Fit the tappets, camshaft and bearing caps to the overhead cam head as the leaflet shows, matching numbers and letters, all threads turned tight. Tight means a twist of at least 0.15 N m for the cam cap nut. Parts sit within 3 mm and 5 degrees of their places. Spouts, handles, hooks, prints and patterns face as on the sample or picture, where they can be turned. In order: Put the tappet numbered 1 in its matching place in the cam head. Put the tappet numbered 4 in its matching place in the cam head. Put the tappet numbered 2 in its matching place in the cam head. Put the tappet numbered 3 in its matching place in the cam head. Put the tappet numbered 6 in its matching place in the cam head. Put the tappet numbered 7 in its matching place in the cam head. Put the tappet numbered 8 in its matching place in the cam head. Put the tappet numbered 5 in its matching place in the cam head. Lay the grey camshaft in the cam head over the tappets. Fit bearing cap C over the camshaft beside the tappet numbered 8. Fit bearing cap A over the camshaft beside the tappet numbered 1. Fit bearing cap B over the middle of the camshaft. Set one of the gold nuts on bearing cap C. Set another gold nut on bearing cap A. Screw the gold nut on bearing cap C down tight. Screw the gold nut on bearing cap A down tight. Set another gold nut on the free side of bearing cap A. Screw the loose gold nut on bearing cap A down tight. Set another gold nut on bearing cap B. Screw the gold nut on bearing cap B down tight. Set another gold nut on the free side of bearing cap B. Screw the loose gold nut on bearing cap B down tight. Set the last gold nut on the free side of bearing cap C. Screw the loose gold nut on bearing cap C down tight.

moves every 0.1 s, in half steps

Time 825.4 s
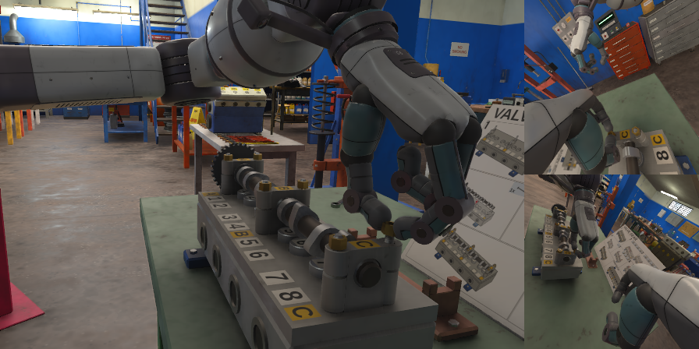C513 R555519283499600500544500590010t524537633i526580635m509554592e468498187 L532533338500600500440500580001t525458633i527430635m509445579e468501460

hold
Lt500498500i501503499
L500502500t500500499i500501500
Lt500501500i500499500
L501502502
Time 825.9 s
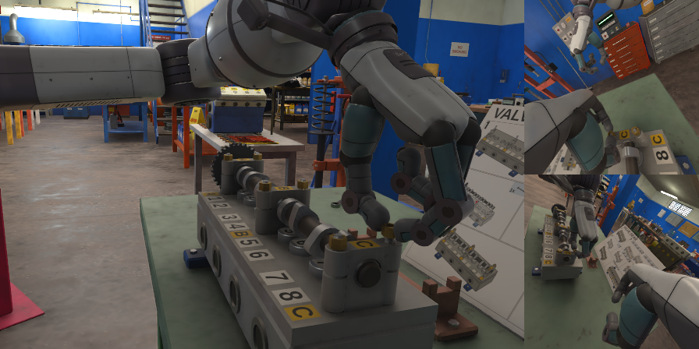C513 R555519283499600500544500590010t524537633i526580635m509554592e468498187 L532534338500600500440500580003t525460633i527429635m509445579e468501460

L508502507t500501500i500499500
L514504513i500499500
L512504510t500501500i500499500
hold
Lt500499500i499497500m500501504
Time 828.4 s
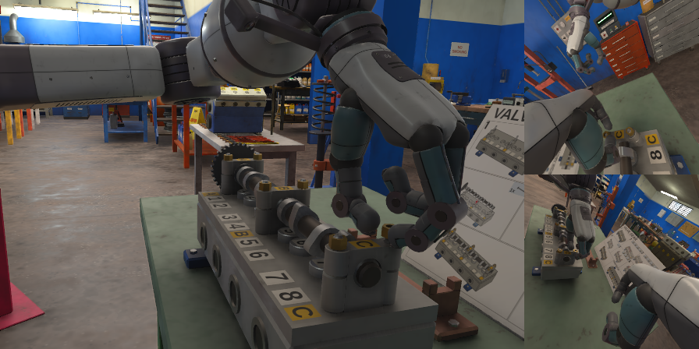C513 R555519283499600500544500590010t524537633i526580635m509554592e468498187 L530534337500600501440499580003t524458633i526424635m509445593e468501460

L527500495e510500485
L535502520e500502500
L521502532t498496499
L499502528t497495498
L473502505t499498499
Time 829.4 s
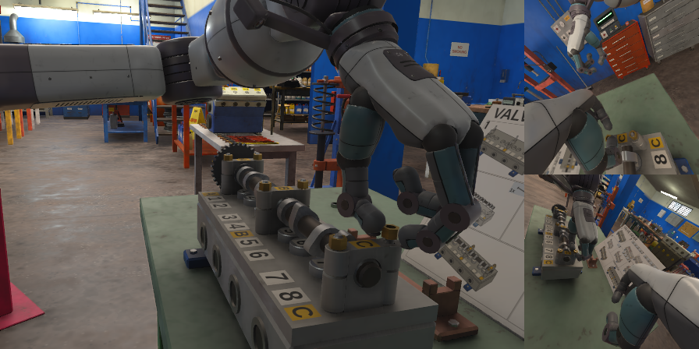C513 R555519283500600500544500590010t524537633i526580635m509554592e468498187 L532534337500600501440499580007t527463634i526425635m509445593e469501459

L520502530e487500518
L499504528t497495499
L473502505t500498500
L466500482
L481498469t500501500
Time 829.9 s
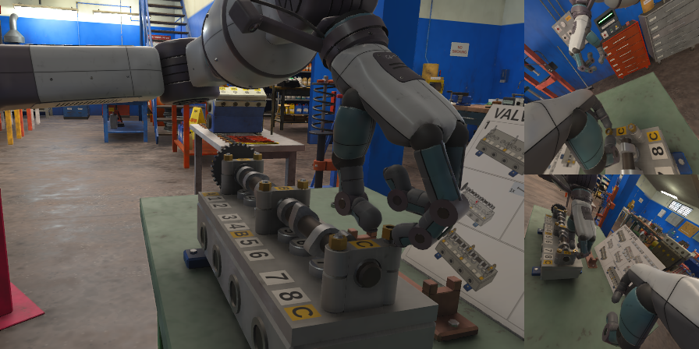C513 R555519283499600500544500590010t524537633i526580635m509554592e468498187 L530534339500600501440499580004t524458633i526423636m509445593e467501462

L506500472t500501500
L527500495
L534502518
L520502530t498496499
L497504529e483498523
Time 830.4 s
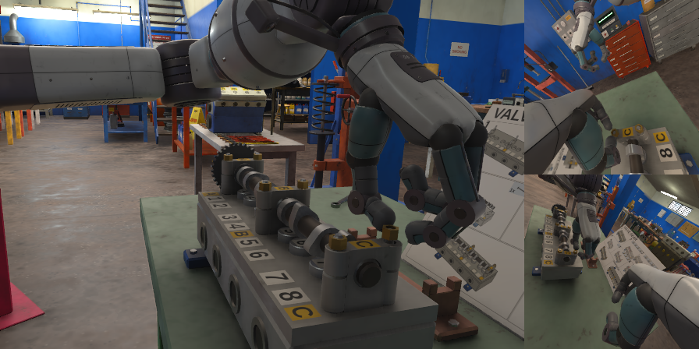C513 R555519283499600500544500590010t524537633i526580635m509554592e468498187 L534534340500600501440499580004t524460634i526425635m509445593e469502460

L473502505
L466498482
L480498467
L506500472
L527500495
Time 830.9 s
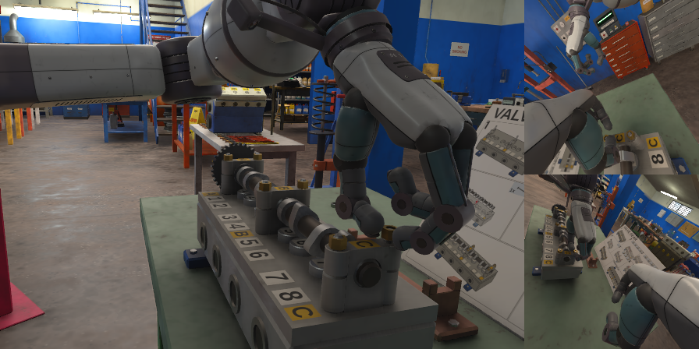C513 R555519283500600500544500590010t524537633i526580635m509554592e468498186 L531534336500600501440499580005t525461634i526425635m509445593e469500459

L535502520
L521502532
L499504528t497496498
L475502504e487494518
L465498480
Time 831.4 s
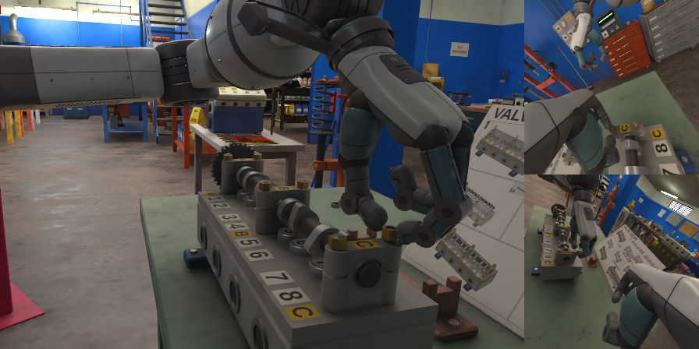C513 R556519283499600500544500590010t524537633i526580635m509554592e468498187 L531535341500600500440500580004t524458633i526422636m509445593e467501462

L480498467
L506500472
L528500497
L535502520
L525502525
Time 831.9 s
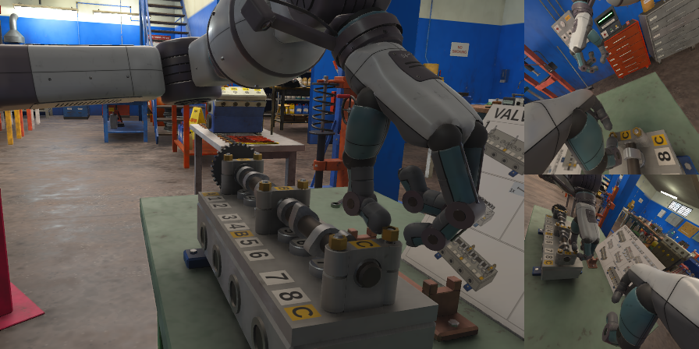C513 R555519283500600500544500590010t524537633i526580635m509554592e468498187 L534534339500600501440499580005t525461634i526425635m509445593e469501459

L509504518
L498502508
hold
hold
hold
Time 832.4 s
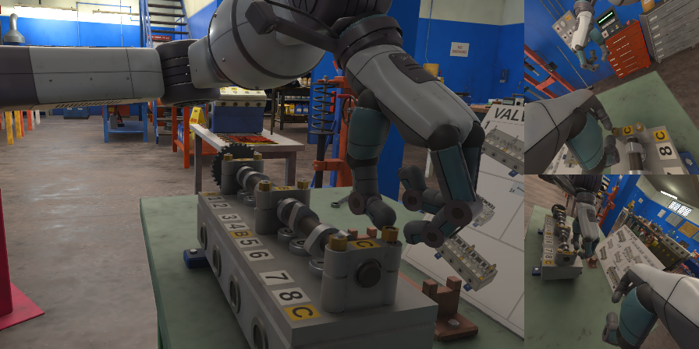C513 R555519283500600500544500590010t524537633i526580635m509554592e468498187 L534534340500600501440499580003t524459633i526425635m509445593e468502461

L497500506
L489500508
L476500497e493492508
L468500478
L483500468
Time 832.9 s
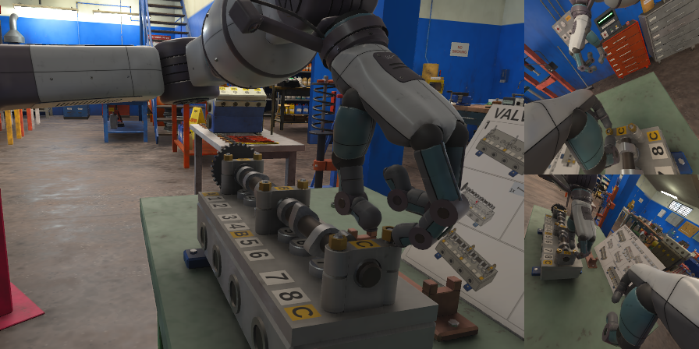C513 R555519283499600500544500590010t524537633i526580635m509554592e468498187 L530535339500600501440499580004t524459633i526423636m509445593e467501462

L505502470i501504499
L527500495
L535502520
L521502532
L496504527
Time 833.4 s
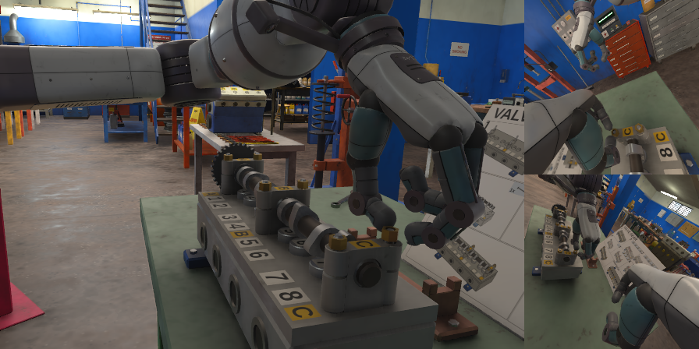C513 R555519283499600500544500590010t524537633i526580635m509554592e468498187 L534535340500600501440499580004t524459633i527425635m509445593e469502460

L473500505e488494516
L466498482e498488501
L480498467i500502499
L505500470
L528500494
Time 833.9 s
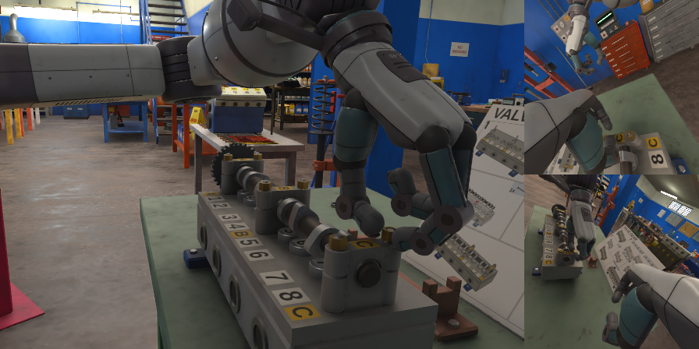C513 R555519283500600500544500590010t524537633i526580635m509554592e468498186 L531534336500600501440499580005t525461634i526425635m509445593e469500459

L535502520
L521502532
L497504529
L473502505e488494516
L466498482
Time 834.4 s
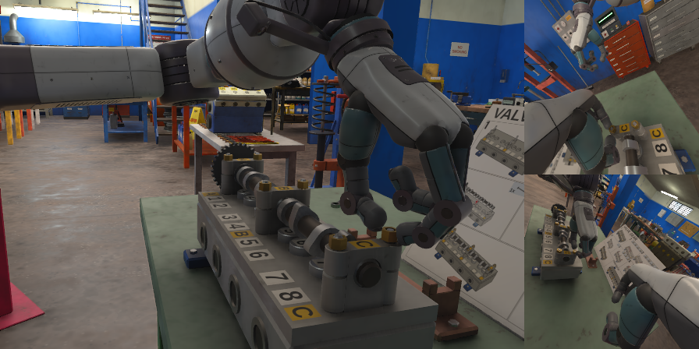C513 R556519283499600500544500590010t524537633i526580635m509554592e468498187 L531535341500600500440500580005t524459633i526421637m509445593e467501462

L481498469
L505500470
L528500494
L535502520
L521502532t498496499
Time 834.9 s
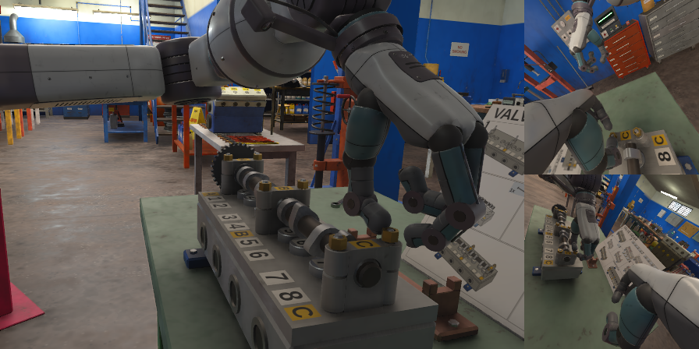C513 R555519283500600500544500590010t524537633i526580635m509554592e468498187 L534534339500600501440499580005t525461634i526425635m509445593e469501459

L496502527t498495499
L473502505t500499500e488494516
L466500482
L481498469
L505500470
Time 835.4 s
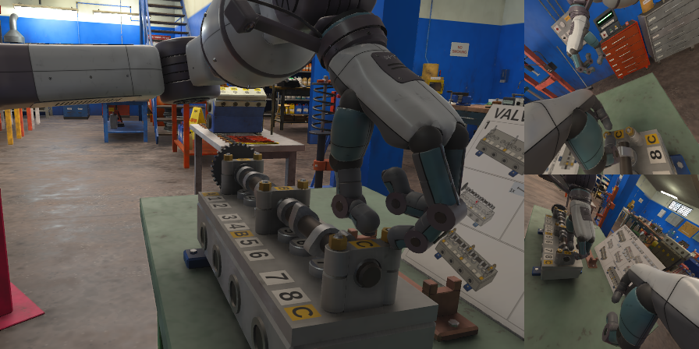C513 R555519283499600500544500590010t524537633i526580635m509554592e468498186 L530534337500600501440499580003t524459633i526424636m509445593e468501461

L527500495
L535502520
L521502532
L496502527t497495498
L473502505t499498499e488492516
